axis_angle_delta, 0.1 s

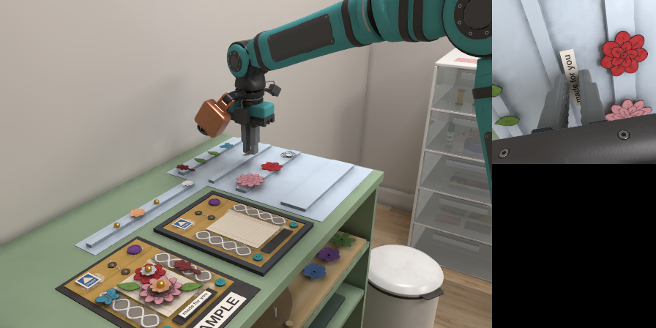R 709 -318 41, 0 0 -100, -98 19 0, 13. Camera 290 671 494, 36 -83 -42, -92 -39 -2

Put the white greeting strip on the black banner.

position: -3.5 5.8 0.7; rotation: 0.84 0.53 -0.08 0.2; gripper: 0.9
